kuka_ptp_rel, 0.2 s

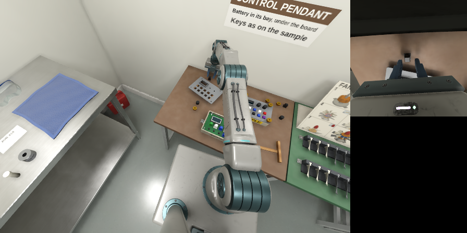R joints -15 80 -2 34 3 67 18, 754 176 43, 0 0 -100, -8 -100 0, 32. Torso joints 572. Base. Camera -16 172 785, 45 16 -88, 33 -94 0

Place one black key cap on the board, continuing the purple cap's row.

PTP_REL {A1 0.00, A2 3.05, A3 -0.18, A4 -4.45, A5 0.19, A6 1.40, A7 1.34}
